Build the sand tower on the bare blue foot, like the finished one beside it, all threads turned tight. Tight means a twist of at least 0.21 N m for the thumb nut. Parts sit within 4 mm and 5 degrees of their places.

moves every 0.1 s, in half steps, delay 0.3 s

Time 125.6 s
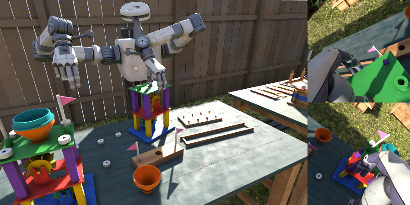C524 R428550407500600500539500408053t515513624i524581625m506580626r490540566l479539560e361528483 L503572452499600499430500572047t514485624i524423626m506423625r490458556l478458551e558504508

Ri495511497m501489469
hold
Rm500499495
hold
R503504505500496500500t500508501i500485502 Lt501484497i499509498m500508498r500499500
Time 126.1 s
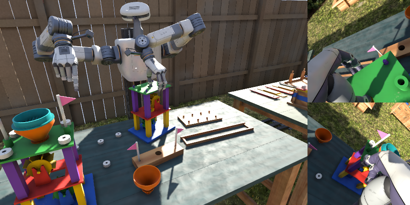C524 R428550407500600500539500408070t515489623i516604624m506544578r490540566l479539560e361528483 L503572452499600499430500572047t514485624i524423626m506423625r490458556l478458551e558505508

R511512518500488500500t500511501i500483502 L500498500t500497500i500501500m500501500r500499500
R521528534500476500500t500515501i500485501 L500496500t500502500i500498500m500498500r500501500
R528552546500460500500t500512500i500489500 L500492500t500503500i500496500m500496500r500501500
R532574552501446498500t500512500i500490500 L500482500t500506500i500493500m500494500r500501501l500501501
R532584552501436498500t500511500i500496500 L501462503t501505500i500495500m500495500r500501504l500500503e502478513
R532588552501432498500t500505500i500496500 L516444509500502500500t501502500m500497500l500501503e516470524
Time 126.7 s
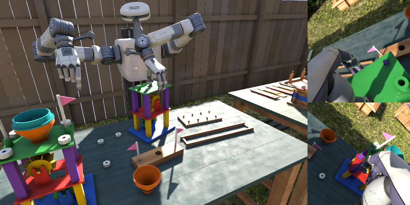C524 R430553411499600500546500411052t515499624i515589626m506543575r490540566l479539560e360529484 L503571452499600499430500572050t514487624i524422626m506422625r490458556l478458551e558504508

R531586549500430500500t500504500 L546434520500506500500r500501506l501502506e548466542
R531582547500430500500t500501500i500496500m500500499 L579436535500510500500t500499500e580472560
R530580545500430500500i500499500 L607448548500512500500t500499500r500500504l500500503e604482578
R528580544500430500500t500501500e512500483 L621458554500512500500r500500502l500500502e616494590
R526580544500430500500 L627468558502514501500r500500502e617508601
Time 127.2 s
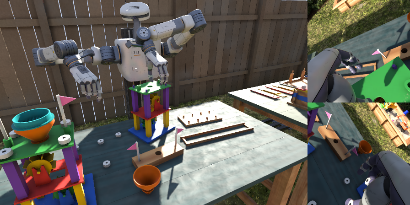C524 R437572423500600500584500446034t515513624i515580626m506543575r490540566l479539560e356536488 L506562454499600499432500573061t515491624i524416625m506416625r490460561l478460555e562499512

R527582542500430500500i500501500 L628476559503516499500e614520611
R526586544503430499500 L630484559503516499500e606532617
R528590544500430500500 L630488559501516498500e598544622
R527592542500434500500 L630492559500516500500e588554630
R526588539500440500500 L630498559500516500500e574564632
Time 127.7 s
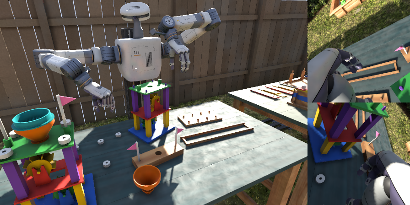C524 R444592434499600500600501501032t515514624i515579626m506543574r490540566l479539560e359537484 L534552467499600499440500580060t515491624i524416625m506416625r490460565l478460559e589499535

R520576531500452500500 L631502557500516500500e560572630
R515564526500464500500 L627510556501516498500e545574625
R508548515500476500500 L619518554501514498500
R506532508500486500500 L604526549501510498500
R501514503500494500500 L584532539503508499500
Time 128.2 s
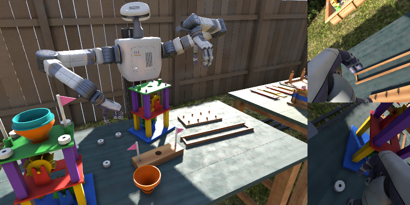C524 R450613444500600500586500551032t515514624i515579626m506543574r490540566l479539560e369539473 L566550481499600499452500588060t515491624i524416625m506416625r490460566l478460559e609513566

R500504500 L561536527501506498500
L537536516500504500500
L519530508500502500500
hold
L500506500
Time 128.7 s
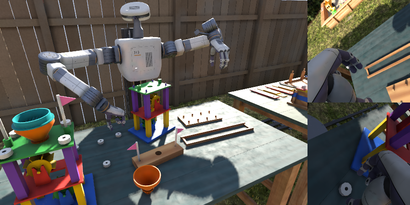C524 R452620446500600500579500561032t515514624i515579626m506543574r490540566l479539560e373542469 L590556492500600500460500592060t515491624i524416625m506416625r490460566l478460559e614528588

L498500499
hold
R500502500t500504500i500496500
R500516500t500505500i500495500
R499532502t500505500i500494500
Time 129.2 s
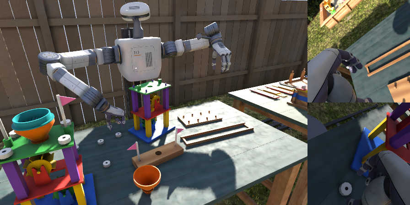C524 R452620446500600500579500561032t515514624i515579626m506543574r490540566l479539560e373542469 L592560493500600500461500592060t515491624i524416625m506416625r490460566l478460559e614531591

R497546501t500504500i500494500
R500546500499498497500t500504500i500494500
R500540500t500504500i500494500
R500528500t500504500i500494500e509502492
R500514500t500505500i500494500e508498494
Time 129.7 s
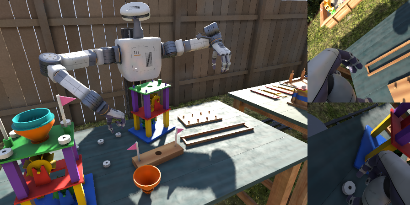C524 R451625446500600500579500561024t515519625i515573626m506543574r490540566l479539560e373543469 L592560493500600500461500592060t515491624i524416625m506416625r490460566l478460559e614531591

Rt500505500i500493500e500498500
R500500500t500501499i500497499
Rt500506498i501492497r500500499l500500499
Rt501512497i502488496m500500497r500500497l500500497
Rt501516497i502486496l501500497
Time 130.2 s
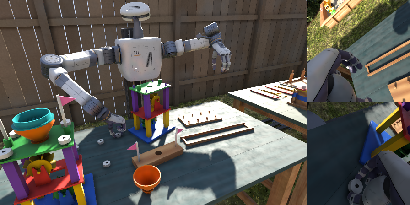C524 R452631446501600500579500562015t515524625i515566626m506543574r490540566l479539560e375545467 L592560493500600500461500592060t515491624i524416625m506416625r490460566l478460559e614531591

Rm500500497r500500497
R500496500m500500497r500500497l501501498
R500486500m500500497l500500498
R500472500m500500497r500500497l500500498
R500452500m500500497r500500497l500500498
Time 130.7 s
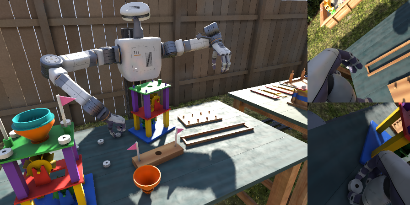C524 R451632446501600500579500562013t516526624i516564625m506543571r490540563l479539557e375545467 L592560493500600500461500592060t515491624i524416625m506416625r490460566l478460559e614531591

R502432501500496500500
R502410501500486500500m500500497r500501498l500501498e494468506
R505392497502470501500e505462497
R508378494501454503500e521458486
R515372492501442503500m500501498r499501499l500501498e542458471
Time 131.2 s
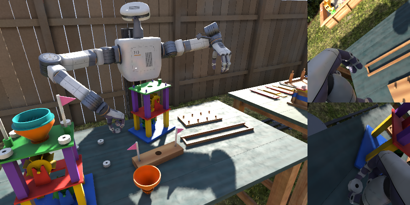C524 R451623446501600499578500562013t516526624i516564626m506543566r490540559l479540554e373543469 L592560493500600500461500592060t515491624i524416625m506416625r490460566l478460559e614531591

R520368489499434502500e557450465
R526370489500430500500e571446461
R535376490502428501500m500501499r500501499e581444462
R544380493502430501500
R556384496501430503500
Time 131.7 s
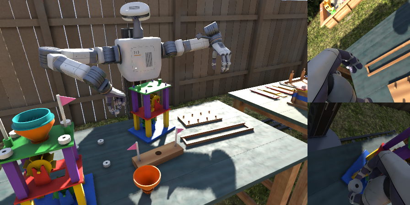C524 R454594445500600499549500587013t516526624i516564626m506544563r490542557l478541551e379533465 L592560493500600500461500592060t515491624i524416625m506416625r490460566l478460559e614531591

R564396509499434502500e603450473
R570420530499440502500e596454481
R566450550500450500500e576464490
R551484560500462500500
R532508554502474501500
